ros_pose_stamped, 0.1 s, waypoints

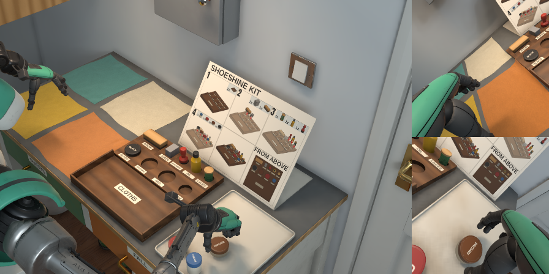R 493 -339 58, 0 0 -100, 99 14 0, 72, tips 15 3 124, 24 90 125, 6 90 125, -10 40 66, -22 39 59. L 379 316 212, 0 0 -100, -100 0 0, 96, tips 15 12 123, 21 -106 124, 4 -106 125, -13 -107 122, -28 -104 102. Base. Camera -139 -981 1172, 51 57 -65, 74 -67 1
right_pose: {position: {x: 0.4925, y: -0.3388, z: 0.0582}, orientation: {x: 0.654, y: 0.756, z: 0.002, w: 0.001}}
right_gripper: {position: 0.0721}
right_thumb: {thumb_x: 0.0146, thumb_y: 0.0031, thumb_z: 0.1244}
right_index: {index_x: 0.0242, index_y: 0.0901, index_z: 0.1255}
right_middle: {middle_x: 0.0061, middle_y: 0.0902, middle_z: 0.1253}
right_ring: {ring_x: -0.0100, ring_y: 0.0403, ring_z: 0.0658}
right_little: {little_x: -0.0217, little_y: 0.0395, little_z: 0.0592}
left_pose: {position: {x: 0.3789, y: 0.3163, z: 0.2124}, orientation: {x: 0.707, y: -0.707, z: 0.000, w: 0.000}}
left_gripper: {position: 0.0960}
left_thumb: {thumb_x: 0.0150, thumb_y: 0.0120, thumb_z: 0.1231}
left_index: {index_x: 0.0211, index_y: -0.1057, index_z: 0.1242}
left_middle: {middle_x: 0.0039, middle_y: -0.1062, middle_z: 0.1253}
left_ring: {ring_x: -0.0126, ring_y: -0.1069, ring_z: 0.1215}
left_little: {little_x: -0.0281, little_y: -0.1044, little_z: 0.1022}
base: {forward: 0.0000, left: 0.0000, turn_left: 0.000}

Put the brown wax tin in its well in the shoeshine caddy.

right_pose: {position: {x: 0.4930, y: -0.3394, z: 0.0374}, orientation: {x: 0.647, y: 0.762, z: 0.005, w: -0.001}}
right_gripper: {position: 0.0719}
right_thumb: {thumb_x: 0.0147, thumb_y: 0.0028, thumb_z: 0.1244}
right_index: {index_x: 0.0241, index_y: 0.0902, index_z: 0.1255}
right_middle: {middle_x: 0.0061, middle_y: 0.0904, middle_z: 0.1253}
right_ring: {ring_x: -0.0101, ring_y: 0.0403, ring_z: 0.0654}
right_little: {little_x: -0.0215, little_y: 0.0395, little_z: 0.0590}
left_pose: {position: {x: 0.3790, y: 0.3163, z: 0.2124}, orientation: {x: 0.707, y: -0.707, z: 0.000, w: 0.000}}
base: {forward: 0.0003, left: -0.0002, turn_left: 0.000}
